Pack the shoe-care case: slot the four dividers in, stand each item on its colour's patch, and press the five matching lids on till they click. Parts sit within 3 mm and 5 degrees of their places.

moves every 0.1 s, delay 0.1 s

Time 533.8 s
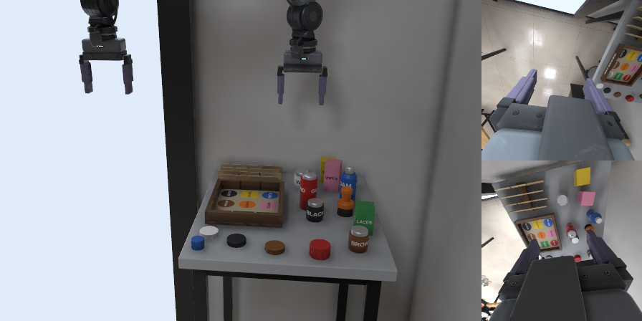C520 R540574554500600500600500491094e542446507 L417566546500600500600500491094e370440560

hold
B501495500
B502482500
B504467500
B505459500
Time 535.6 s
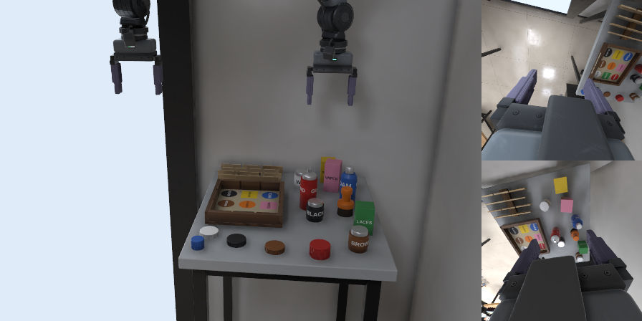C520 R559576555500600500600500491094e561447508 L436568547500600500600500491094e389442561

R500509499e500509499 L500508499e499509500
Re500503500 Le500503500
hold
hold
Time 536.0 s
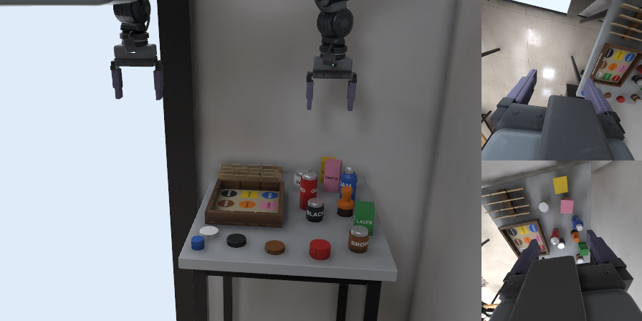C520 R559578555500600500600500491094e561450507 L436570547500600500600500491094e388444561

hold
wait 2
R500500501502499500500
R500501502503499500500
R501502503504499501500e506506489 L500500500
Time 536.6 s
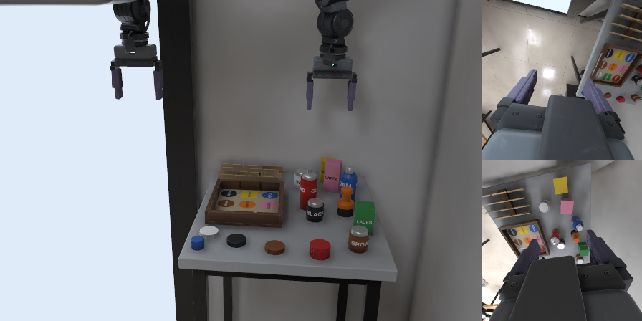C520 R559578555500600502600500492094e561450506 L436570547500600500600500491094e388444561

R501502504505498501500
R502503504507498500500e508508484
R502503506508498500500e509511482
R502503506509498500500e509512480
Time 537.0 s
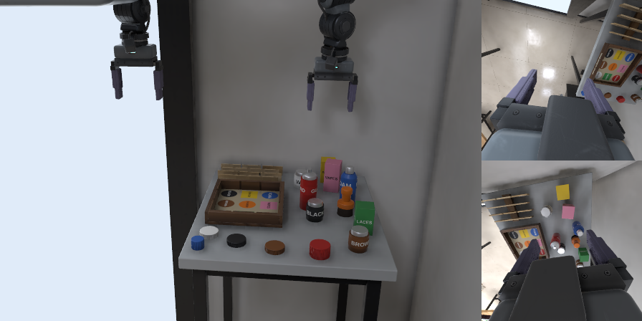C520 R560580557499599510600502494094e565454499 L436570547500600500600500491094e388444561

R503502508510498499500e509513477
R504501508510498498500e509515475
R504501508511498498500e509518471
R505500509512499497500e508521469
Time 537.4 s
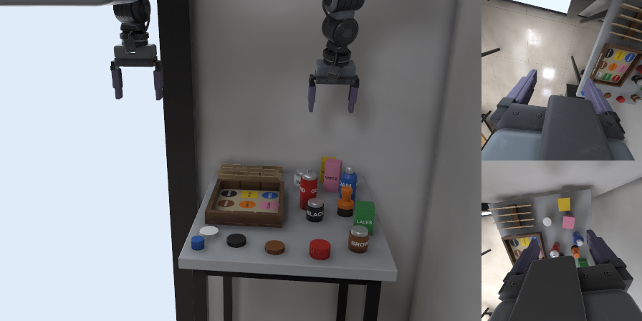C520 R561580560500597525600501498094e569460488 L436570547500600500600500491094e388444561

R506500509513499496500e506522469
R506499509513500496500e504524468
R508498508513502495500
R509497507512503494500e500531465
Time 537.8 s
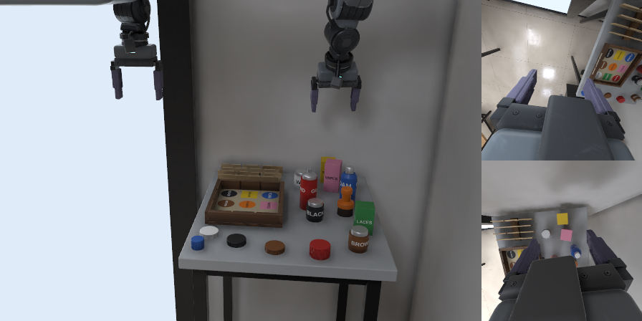C520 R564580564505590543600495498094e571471474 L436570547500600500600500491094e388444561

R509496506512503493500e497532465
R511495504511505492500e494533465
R512496500510507492500e490537466
R512495498509508491500e486539467
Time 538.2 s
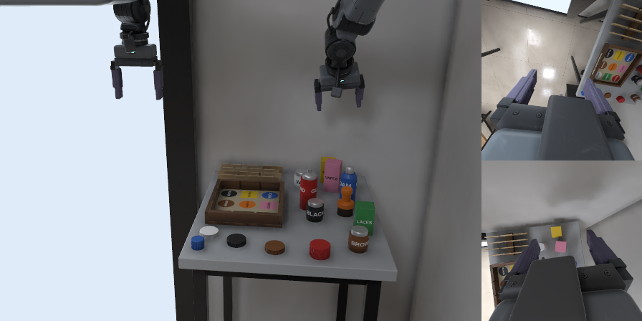C520 R569578566518580558598485490094e569486459 L436570547500600500600500491094e388444561

R511496495507509491500e483539469
R511497492505510492500e479541472
R510500488503511493500e475542473
R508502485501512494500e472541476
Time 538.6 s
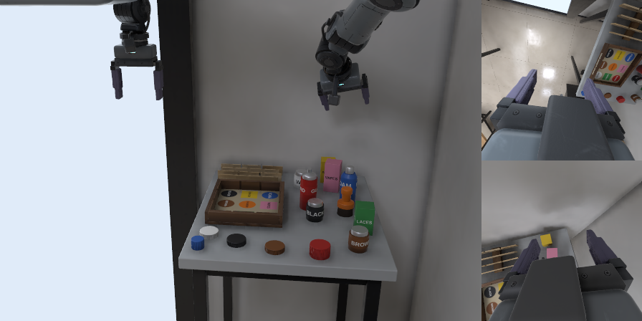C520 R574577563536571561593475474094e560504446 L436570547500600500600500491094e388444561

R506503482499512496500e469540480
R503505480498512497500e466539483
R499508477496513498500e463538486
R495511475494513501500e461536490
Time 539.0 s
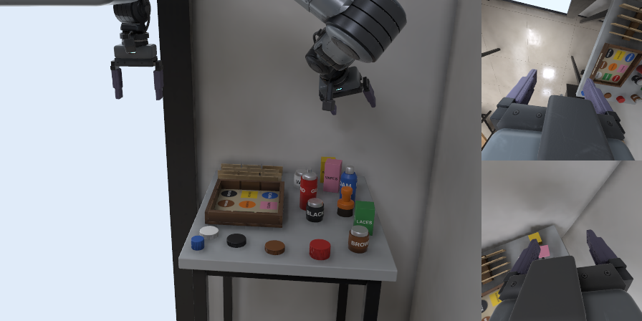C520 R576579555551570551585469458094e545522438 L436570547500600500600500491094e388444561

R491512475493512503500e459534493
R487513475493511504500e458531496
R482515475492510506500e458528498
R478516476491509508500e459525501
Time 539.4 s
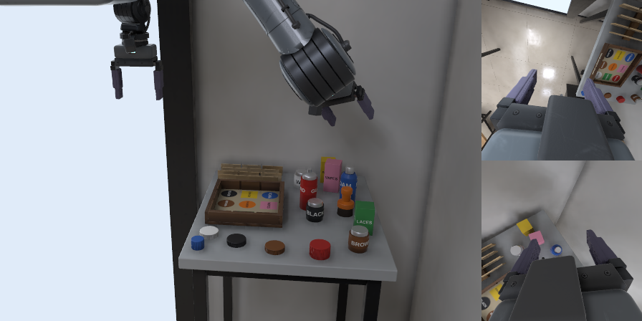C520 R571584543554577534578468447094e525536436 L436570547500600500600500491094e388444561

R474515478491507509500e459522503
R471515480492506510500e459519505
R468515481492505511500e461516506
R467512483492504512500
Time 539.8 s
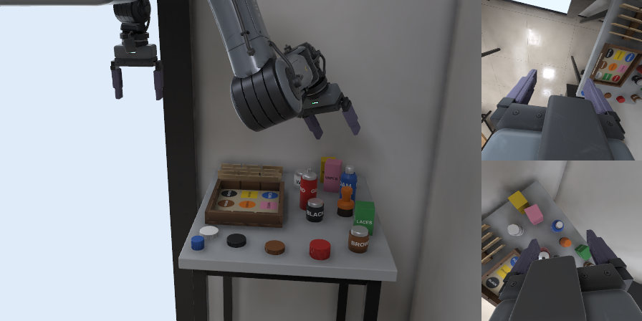C520 R557592532543589516577473443094e506545437 L436570547500600500600500491094e388444561

R466511486493503513500
R466509488494502513500
R465508490495501512500
R467506492496501512500e473504508
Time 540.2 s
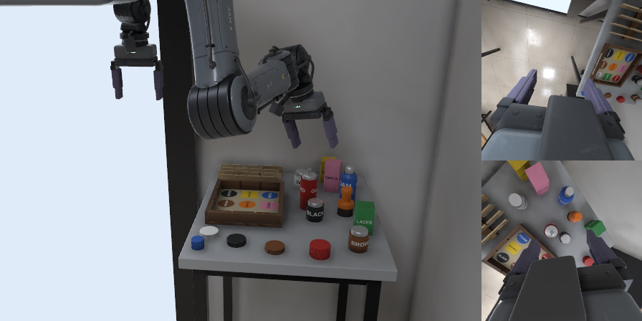C520 R544596527527596507579482442094e490549441 L436570547500600500600500491094e388444561

R469505494497501511500e475503509
R471503496497500510500e477503508
R474502495497500510500e480502508
R478501497498499509500e483501507
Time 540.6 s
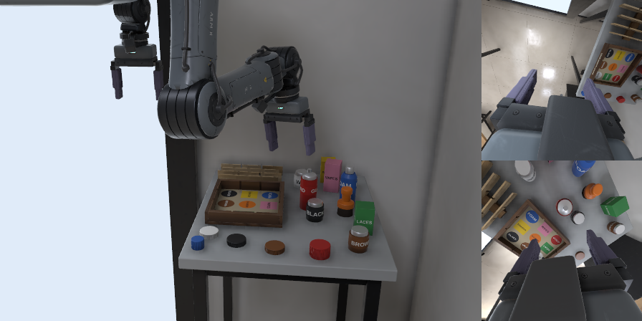C520 R530597524511599502581492442094e480550445 L436570547500600500600500491094e388444561

R482501499499499507500
R486501499499500505500
R490500498499500503500
R494500499500500502500
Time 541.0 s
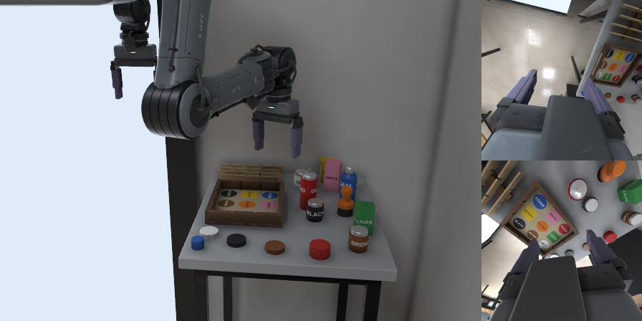C520 R523598524501600500582499443094e475550446 L436570547500600500600500491094e388444561

hold
hold
hold
R499507505500503500460
